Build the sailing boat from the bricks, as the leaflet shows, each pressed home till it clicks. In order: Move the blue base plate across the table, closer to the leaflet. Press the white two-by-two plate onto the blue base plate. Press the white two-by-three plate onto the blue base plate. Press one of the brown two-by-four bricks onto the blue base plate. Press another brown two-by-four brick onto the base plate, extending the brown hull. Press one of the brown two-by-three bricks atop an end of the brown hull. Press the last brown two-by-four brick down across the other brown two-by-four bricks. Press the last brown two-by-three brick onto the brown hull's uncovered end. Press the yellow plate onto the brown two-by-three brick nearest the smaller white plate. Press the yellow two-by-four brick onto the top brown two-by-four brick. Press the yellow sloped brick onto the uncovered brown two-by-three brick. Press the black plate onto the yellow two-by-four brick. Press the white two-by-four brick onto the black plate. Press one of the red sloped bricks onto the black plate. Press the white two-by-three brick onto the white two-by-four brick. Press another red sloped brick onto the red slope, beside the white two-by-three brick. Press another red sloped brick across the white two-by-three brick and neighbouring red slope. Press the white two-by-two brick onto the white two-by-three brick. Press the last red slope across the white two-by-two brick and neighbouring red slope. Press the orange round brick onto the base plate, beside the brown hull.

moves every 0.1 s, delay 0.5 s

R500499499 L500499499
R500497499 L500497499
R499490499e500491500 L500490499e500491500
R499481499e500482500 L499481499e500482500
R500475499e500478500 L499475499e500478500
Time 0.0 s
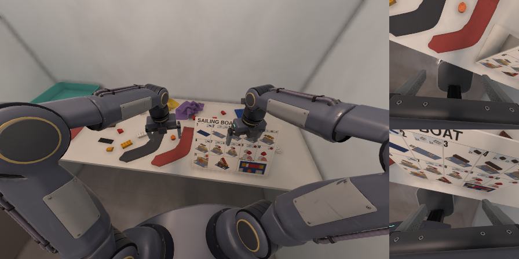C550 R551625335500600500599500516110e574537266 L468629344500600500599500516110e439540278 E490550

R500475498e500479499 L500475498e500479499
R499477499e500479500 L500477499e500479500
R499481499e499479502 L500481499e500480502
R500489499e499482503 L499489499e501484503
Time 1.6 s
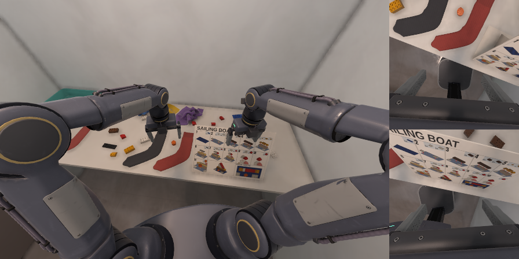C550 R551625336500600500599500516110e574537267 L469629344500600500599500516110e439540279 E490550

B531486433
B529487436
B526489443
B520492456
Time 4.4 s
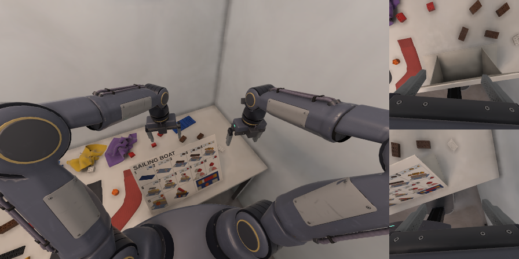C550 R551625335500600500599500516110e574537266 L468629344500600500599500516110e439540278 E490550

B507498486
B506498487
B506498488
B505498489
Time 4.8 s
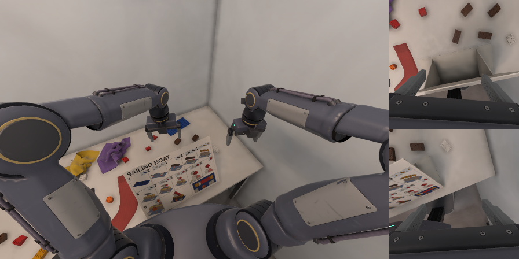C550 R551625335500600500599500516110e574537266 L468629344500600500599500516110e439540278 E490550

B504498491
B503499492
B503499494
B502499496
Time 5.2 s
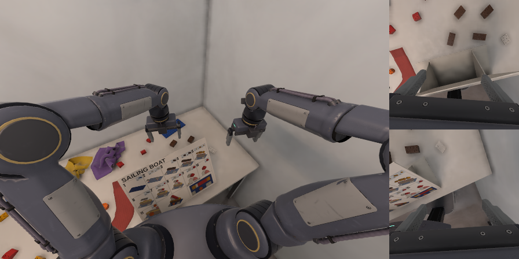C550 R551625335500600500599500516110e574537266 L468629344500600500599500516110e439540278 E490550

B501499497
hold
hold
B501500499
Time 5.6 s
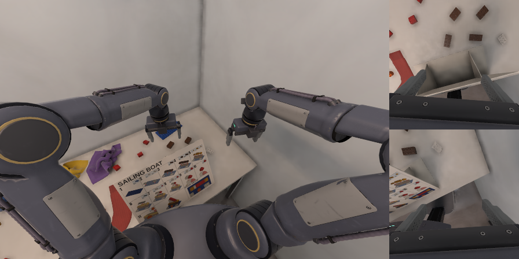C550 R551625335500600500599500516110e574537266 L468629344500600500599500516110e439540278 E490550

B501500498
B502500497
B502499496
B502499495
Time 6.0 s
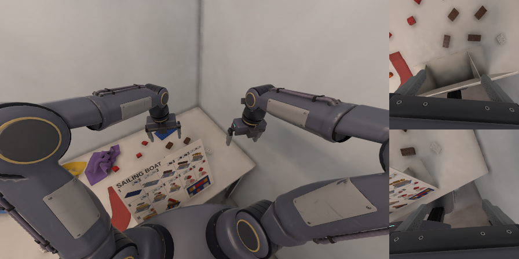C550 R551625335500600500599500516110e574537266 L468629344500600500599500516110e439540278 E490550

B502499495
B503499494
B504499493
B504499493
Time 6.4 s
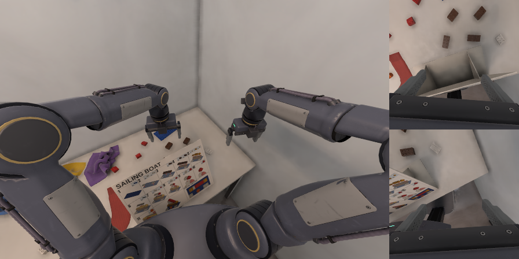C550 R551625335500600500599500516110e574537266 L468629344500600500599500516110e439540278 E490550

B503499493
B503498492
B504498491
B504499491
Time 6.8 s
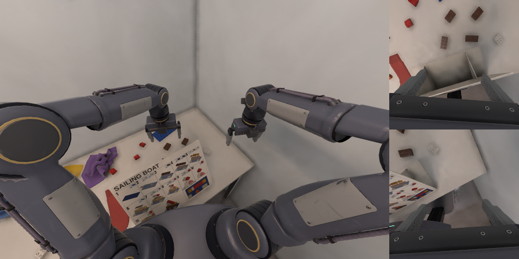C550 R551625335500600500599500516110e574537266 L468629344500600500599500516110e439540278 E490550

B504499491
B504498492
B500500501
hold
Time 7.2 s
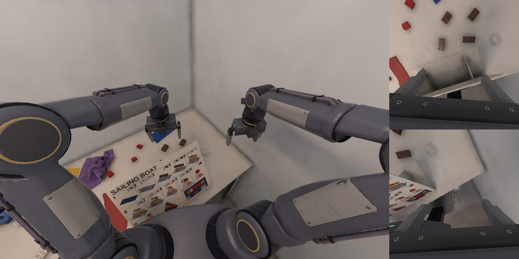C550 R551625335500600500599500516110e574537266 L468629344500600500599500516110e439540278 E490550

hold
hold
hold
hold
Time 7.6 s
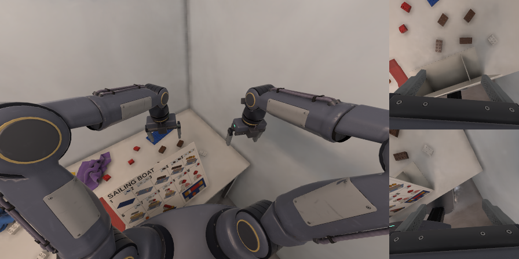C550 R550625335500600500599500516110e574537266 L468629344500600500599500516110e438540278 E490550

hold
hold
hold
hold
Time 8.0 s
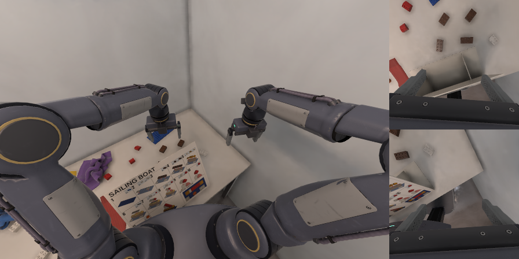C550 R551625335500600500599500516110e574537266 L468629344500600500599500516110e439540278 E490550

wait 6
B499500502
B497501506
B496502509
B496502508
B500500500
B503499502
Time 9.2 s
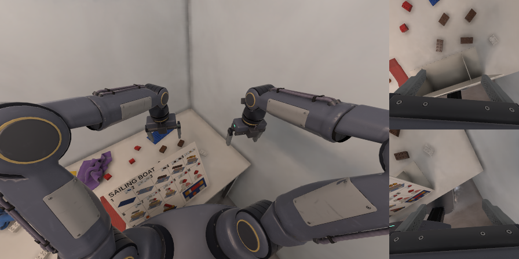C550 R551625335500600500599500516110e574537266 L468629344500600500599500516110e439540278 E490550

B505500516
B506501535
B507501549
B509502560
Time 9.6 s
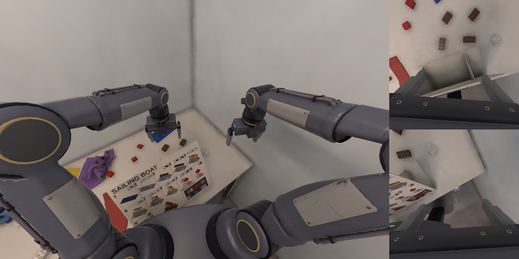C550 R551625335500600500599500516110e574537267 L469629344500600500599500516110e439540279 E490550

B510502566
B511502570
B511502569
B510502566
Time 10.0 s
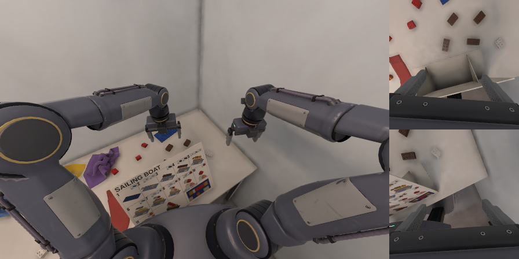C550 R550625335500600500599500516110e574537267 L468629344500600500599500516110e439540278 E490550

B509502557
B507501544
B505501530
B502500515
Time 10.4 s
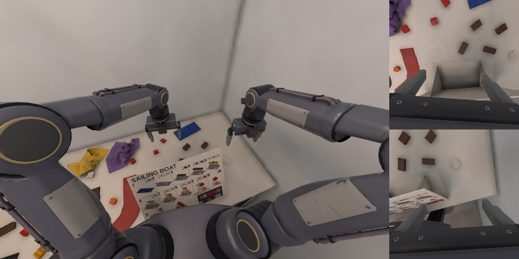C550 R551625335500600500599500516110e574537266 L468629344500600500599500516110e439540278 E490550

hold
hold
hold
hold
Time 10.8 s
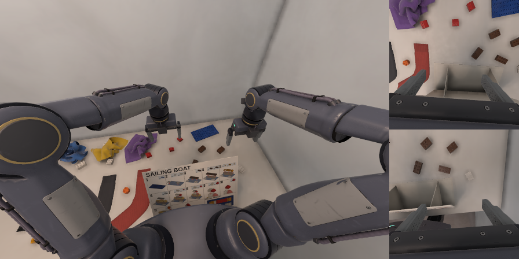C550 R551625335500600500599500516110e574537266 L469629344500600500599500516110e439540278 E490550

hold
hold
R497505507500504500500 L492502501500501500500
R494512515500508500500 L484504504500502500500
